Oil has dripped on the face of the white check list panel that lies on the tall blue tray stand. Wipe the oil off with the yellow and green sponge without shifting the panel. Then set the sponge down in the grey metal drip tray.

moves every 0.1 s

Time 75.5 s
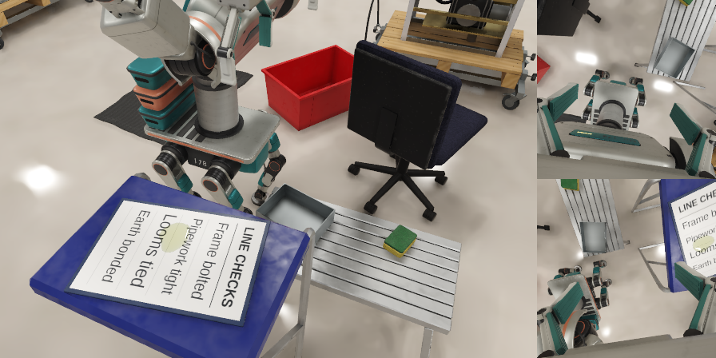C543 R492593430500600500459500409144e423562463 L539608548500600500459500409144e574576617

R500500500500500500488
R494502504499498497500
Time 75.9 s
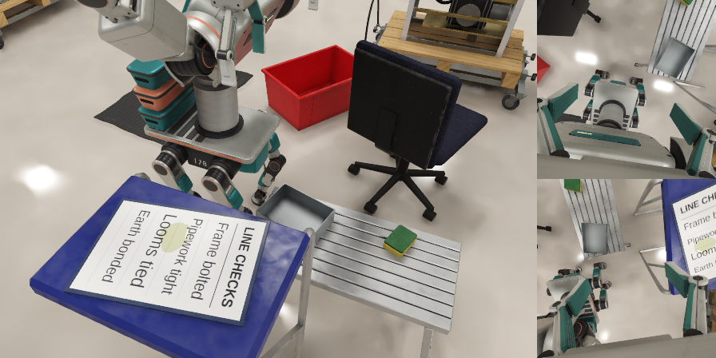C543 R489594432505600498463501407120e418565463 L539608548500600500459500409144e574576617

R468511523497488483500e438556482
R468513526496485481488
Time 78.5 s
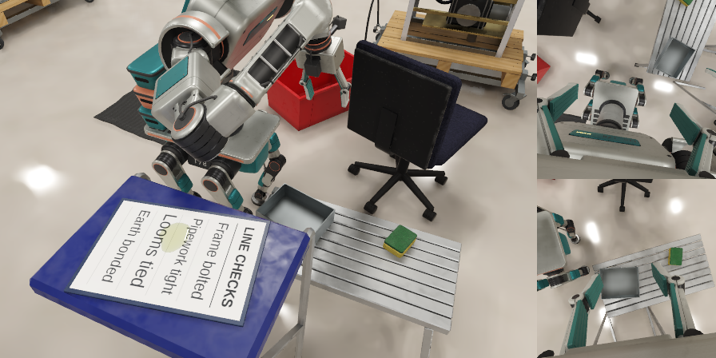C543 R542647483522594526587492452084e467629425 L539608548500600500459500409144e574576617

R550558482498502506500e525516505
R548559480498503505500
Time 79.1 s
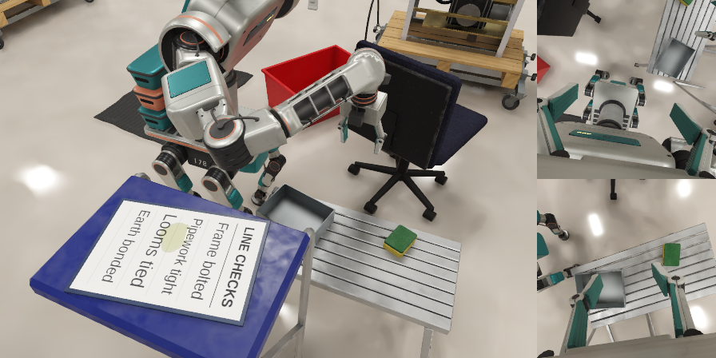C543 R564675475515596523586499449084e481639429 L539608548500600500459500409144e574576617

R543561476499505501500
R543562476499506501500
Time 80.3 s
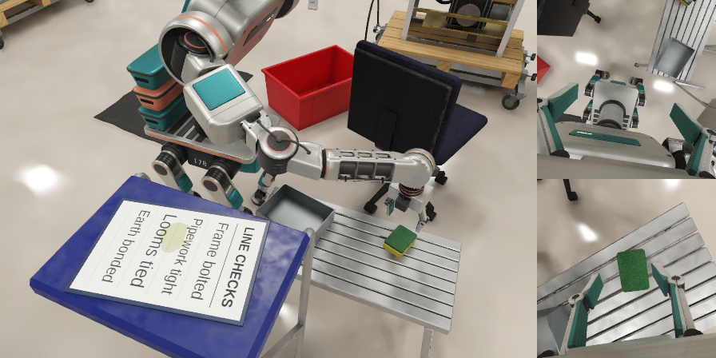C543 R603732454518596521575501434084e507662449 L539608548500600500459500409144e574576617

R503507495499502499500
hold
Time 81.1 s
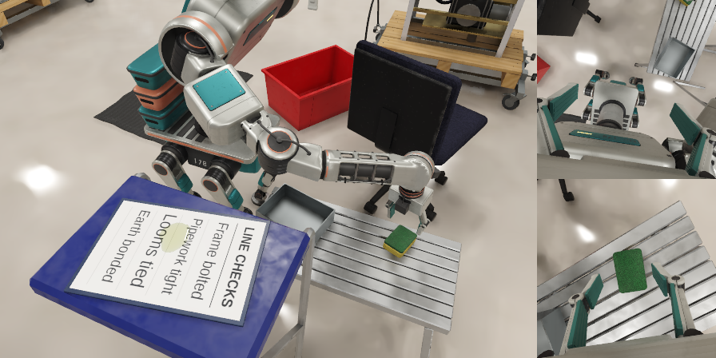C543 R603733454519596520574500433084e507662450 L539608548500600500459500409144e574576617

hold
R500513497500502500500
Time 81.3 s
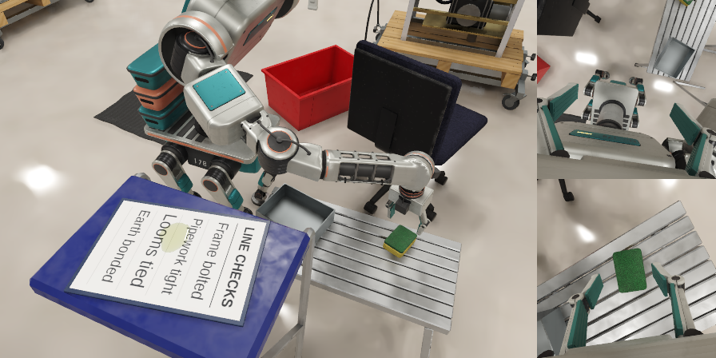C543 R603733453519596520574500433084e507662450 L539608548500600500459500409144e574576617

R500527495500503500500
R500541496500503500500
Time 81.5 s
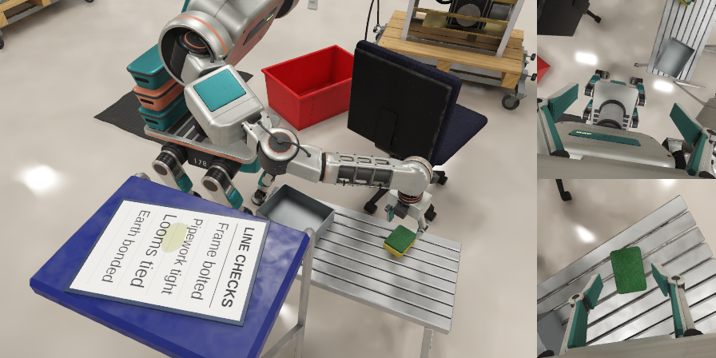C543 R603737453519596520573500431084e508664451 L539608548500600500459500409144e574576617

R501543498
R500537500
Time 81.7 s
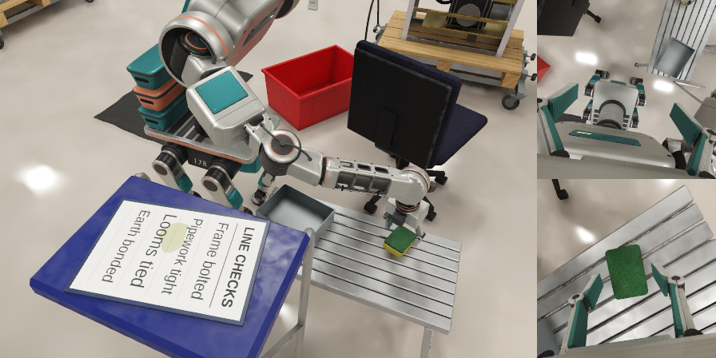C543 R603746452519596520572500431084e509667453 L539608548500600500459500409144e574576617

R500529500
R500520500
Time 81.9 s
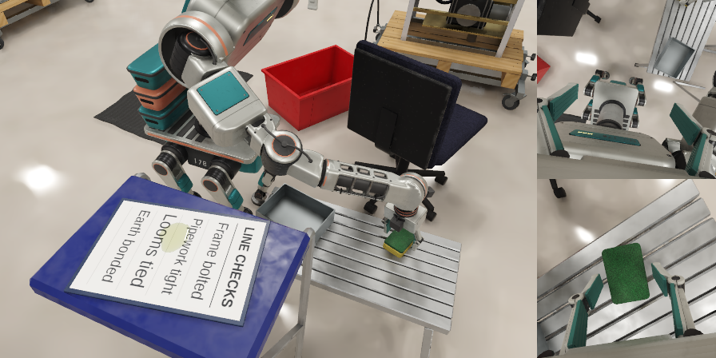C543 R603751452519596520572500430084e510669456 L539608548500600500459500409144e574576617

R500513500
hold
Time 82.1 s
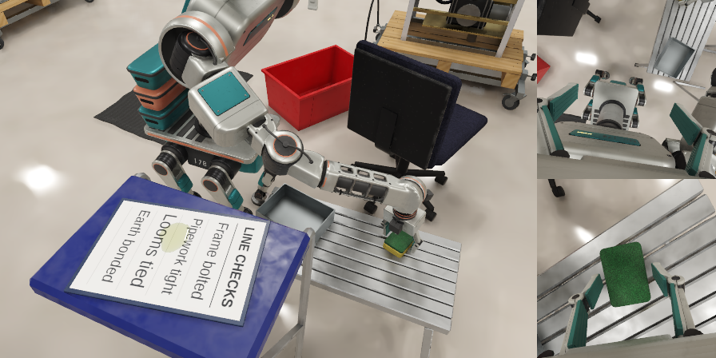C543 R603753452519596520572500430084e510670457 L539608548500600500459500409144e574576617

R500502500
hold
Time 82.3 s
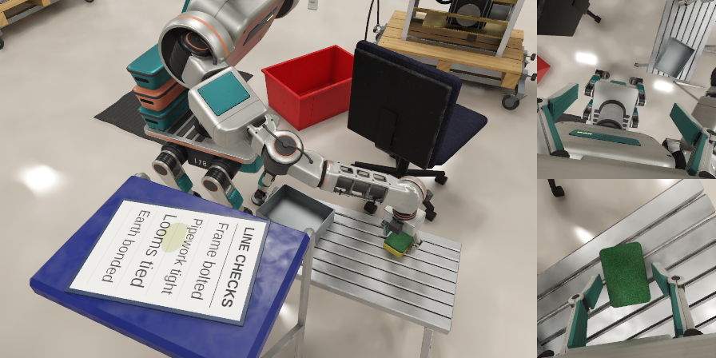C543 R603753452519596520572500430084e510670457 L539608548500600500459500409144e574576617

R500501500500500500460
R500501500500500500460
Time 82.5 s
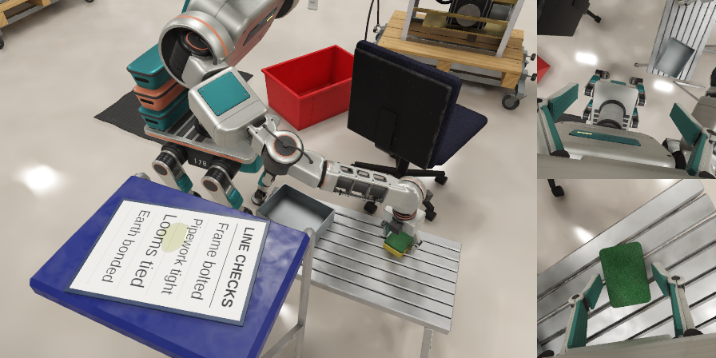C543 R603753452519596520572500430084e511670457 L539608548500600500459500409144e574576617

R500500500500500500460
R500500500500500500464
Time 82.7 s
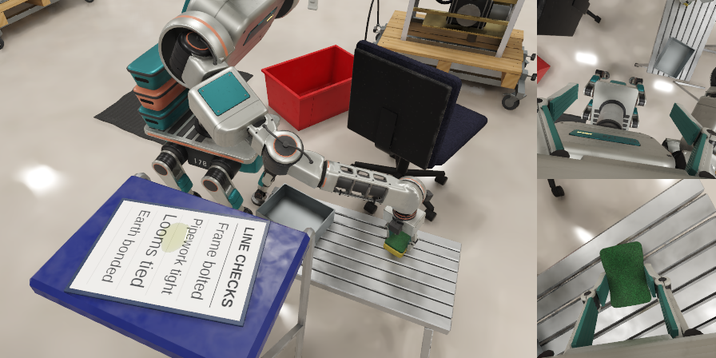C543 R603753452519596520572500430049e511670457 L539608548500600500459500409144e574576617

hold
hold
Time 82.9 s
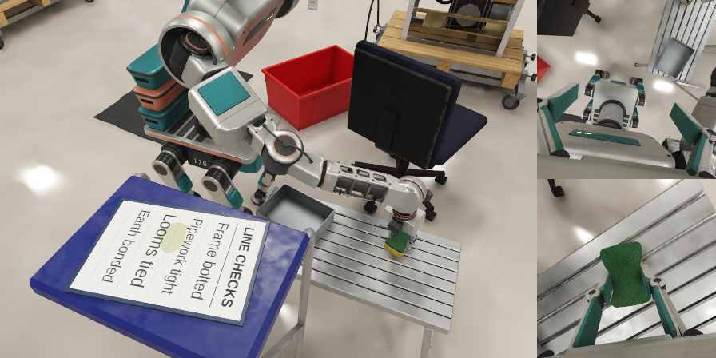C543 R603753452519596520572500430046e511670457 L539608548500600500459500409144e574576617

hold
hold
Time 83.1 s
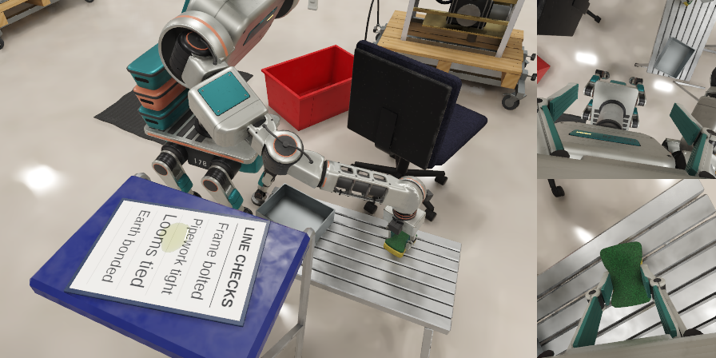C543 R603753452519596520572500431046e511670457 L539608548500600500459500409144e574576617

hold
hold
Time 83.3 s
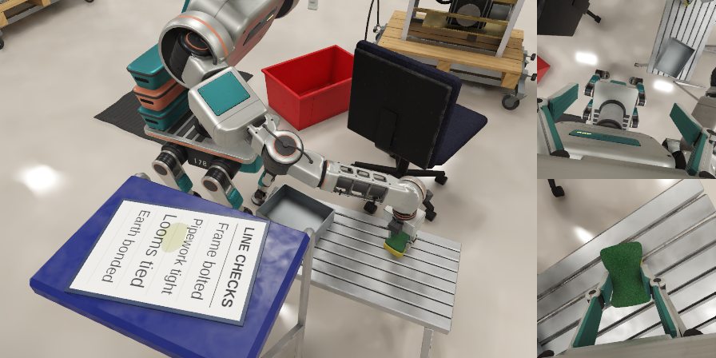C543 R603753452519596520572500430046e511670457 L539608548500600500459500409144e574576617

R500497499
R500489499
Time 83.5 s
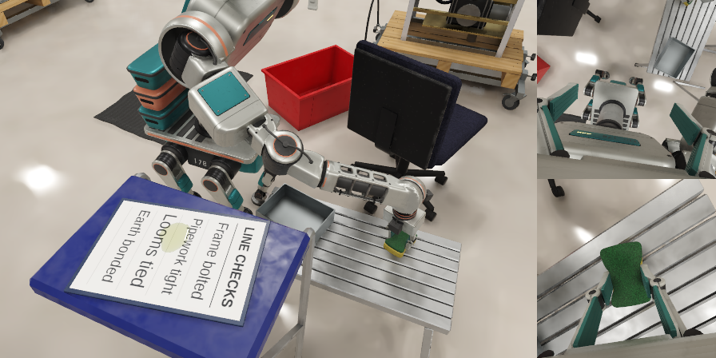C543 R603753452519596520572500430046e510670457 L539608548500600500459500409144e574576617

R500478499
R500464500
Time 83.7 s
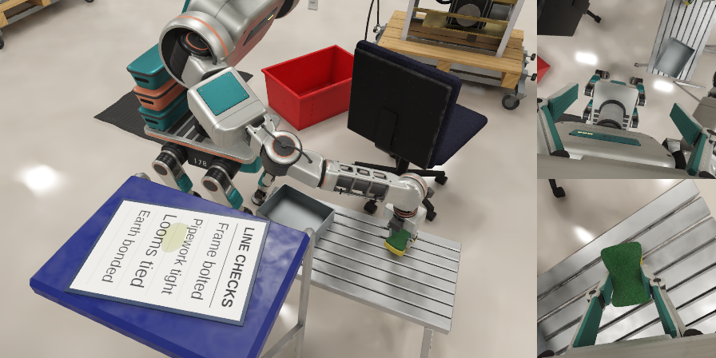C543 R603749452519596520572500430047e510669455 L539608548500600500459500409144e574576617

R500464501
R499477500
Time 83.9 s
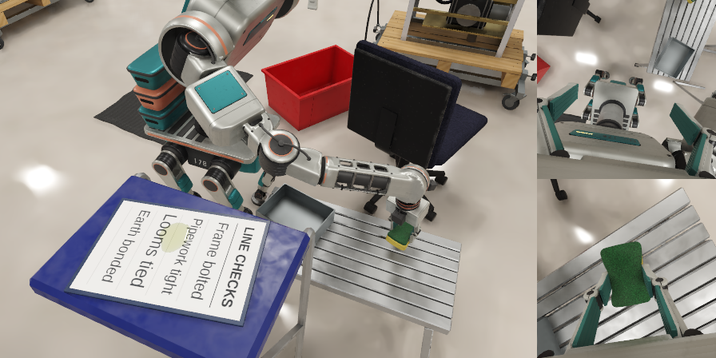C543 R603742452520596519572499430051e508667453 L539608548500600500459500409144e574576617

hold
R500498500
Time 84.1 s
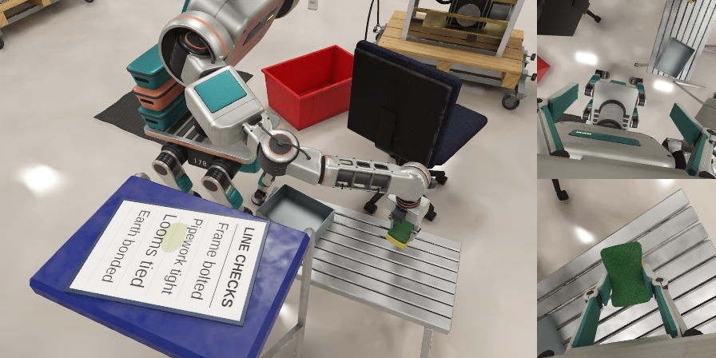C543 R603741452519596520572500430051e508666452 L539608548500600500459500409144e574576617

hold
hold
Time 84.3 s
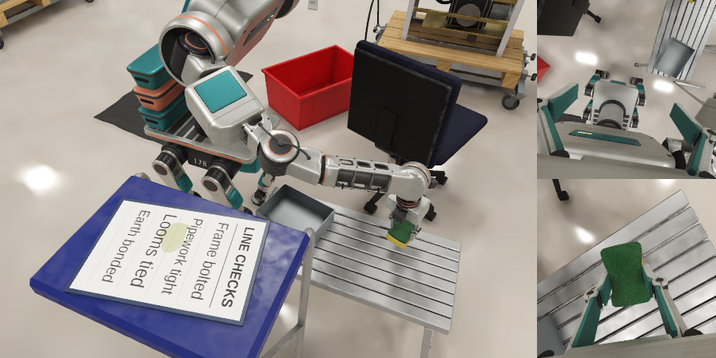C543 R603741452519596520572500430051e508666452 L539608548500600500459500409144e574576617

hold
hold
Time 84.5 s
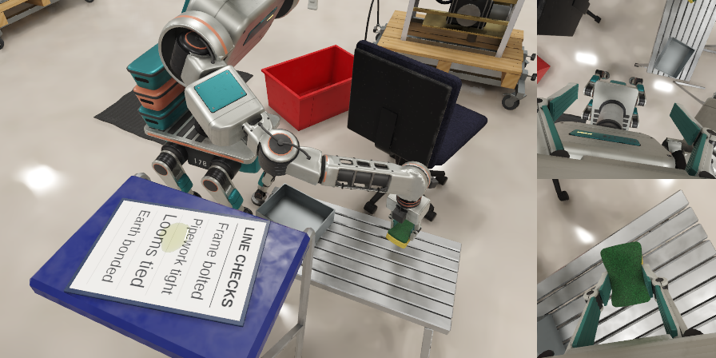C543 R603741452519596520572500430051e508665452 L539608548500600500459500409144e574576617

R500502501
R501501501
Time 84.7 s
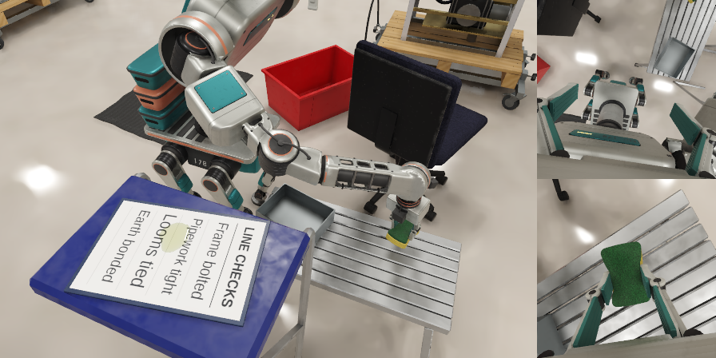C543 R603741452519596520572500430046e508666452 L539608548500600500459500409144e574576617

hold
hold
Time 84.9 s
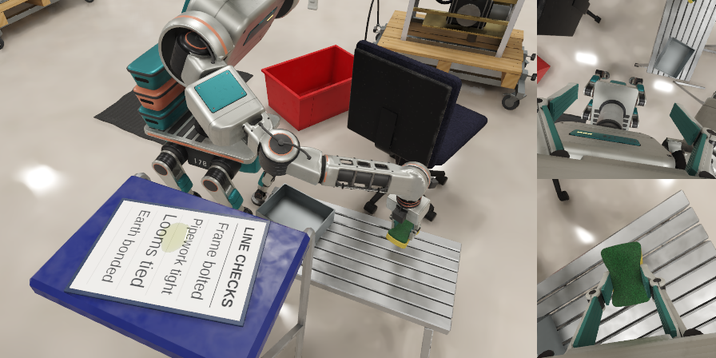C543 R603741452519596520572500430045e508666452 L539608548500600500459500409144e574576617

hold
R500500500
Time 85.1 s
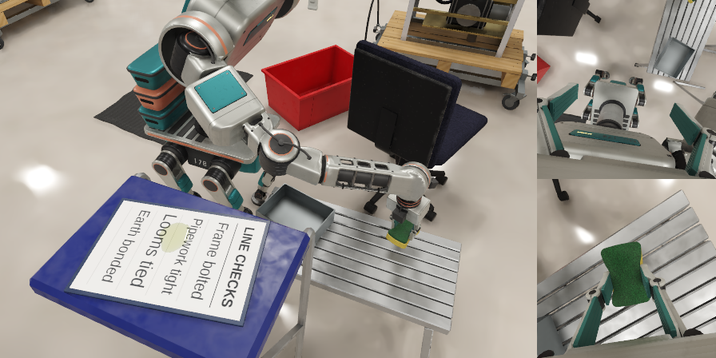C543 R603741452519596520572500430045e508666452 L539608548500600500459500409144e574576617

hold
R499498500
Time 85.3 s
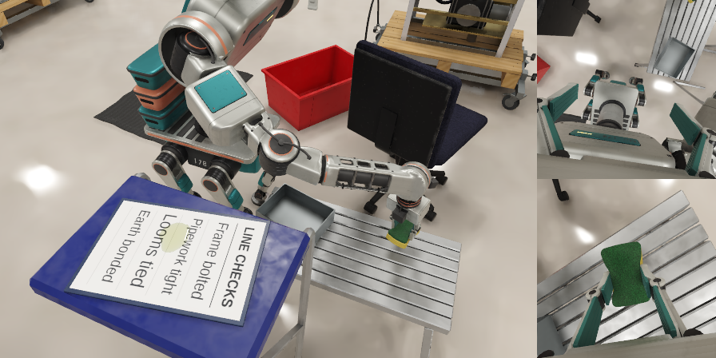C543 R603741452519596520572500430045e508666452 L539608548500600500459500409144e574576617

R493486498501501501500
R487471495502503501500
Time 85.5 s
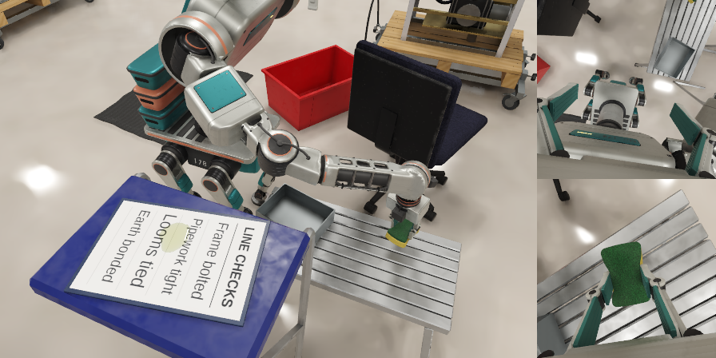C543 R602739452519596520571501430045e507665451 L539608548500600500459500409144e574576617

R479452493503505502500
R472440492503508503500
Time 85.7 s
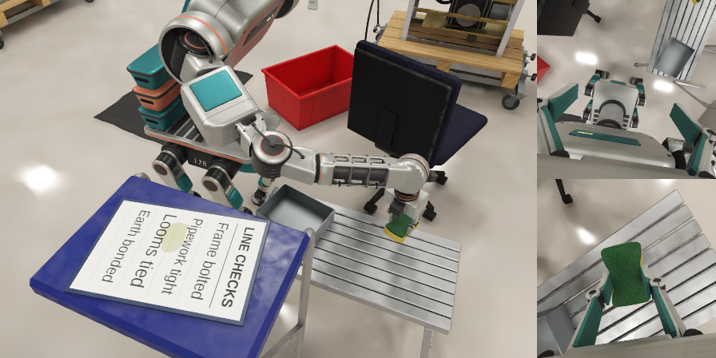C543 R599733451519596521570502428045e503663447 L539608548500600500459500409144e574576617

R468433492502509504500
R465431493501510504500
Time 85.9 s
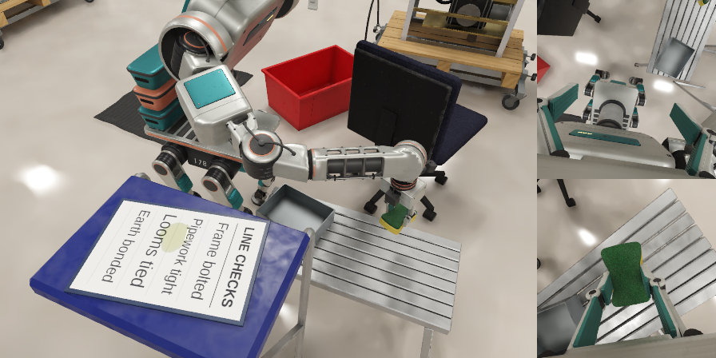C543 R593718449518596520564504424045e498658441 L539608548500600500459500409144e574576617

R463431494500511503500
R462431495500513503500
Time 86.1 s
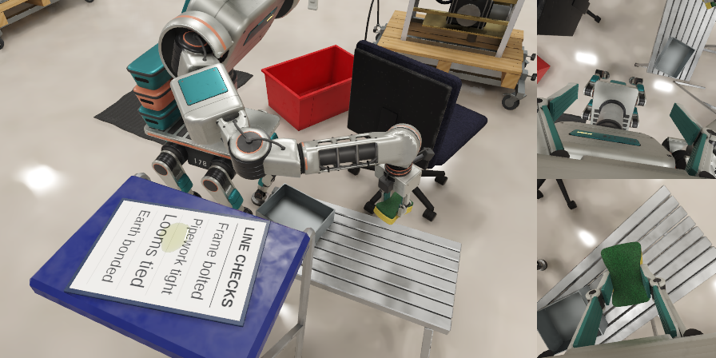C543 R586706448519596519559504419045e492653436 L539608548500600500459500409144e574576617

R461432496499514503500
R461433497499514503500
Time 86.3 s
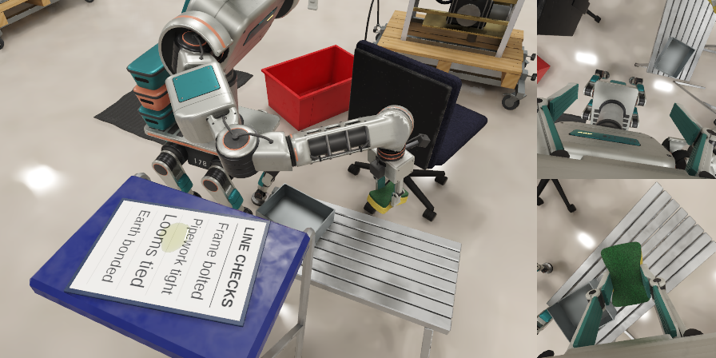C543 R581698448519597517554504416045e486648432 L539608548500600500459500409144e574576617

R459434497498515502500
R458435497497515502500
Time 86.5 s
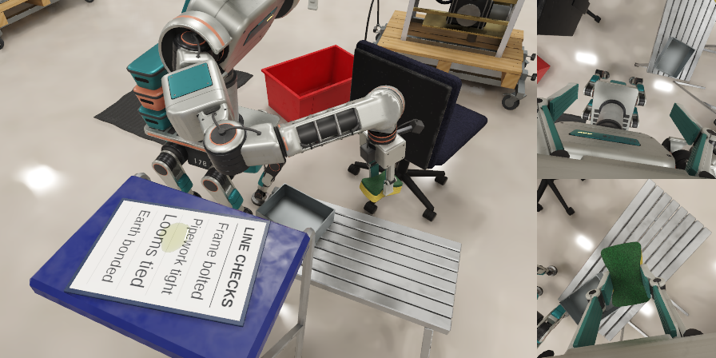C543 R573683447520597513544503410045e480643429 L539608548500600500459500409144e574576617

R456436497497516501500
R456437497497516500500
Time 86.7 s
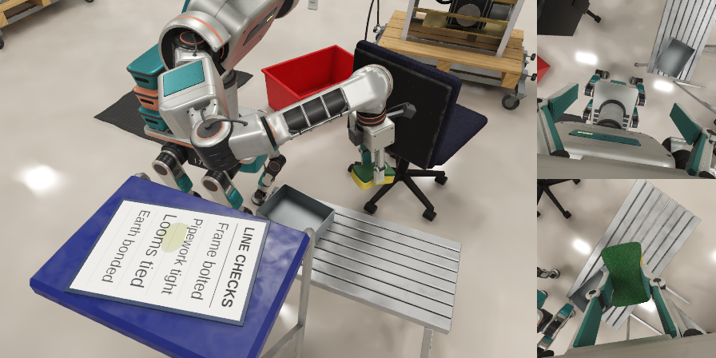C543 R567675447521597510537502407045e475638427 L539608548500600500459500409144e574576617

R454438496497517498500
R452440495496517497500
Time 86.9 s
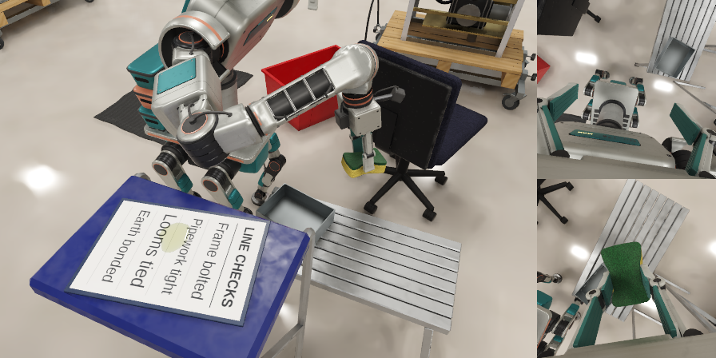C543 R557662446523597504525498403045e469633425 L539608548500600500459500409144e574576617

R450442494497516496500
R448444493497516494500
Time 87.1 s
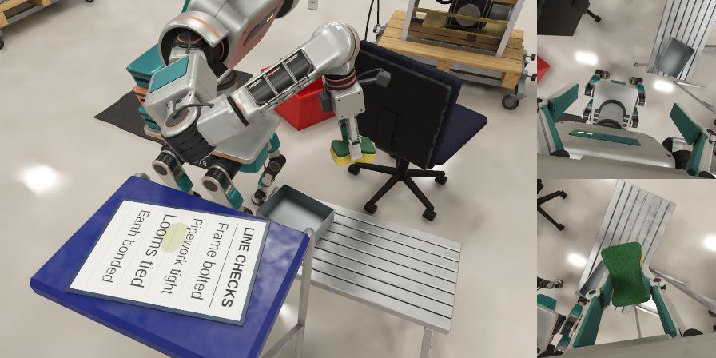C543 R549652445527596500516496401045e462629424 L539608548500600500459500409144e574576617

R446447491498516492500
R444450489499516491500
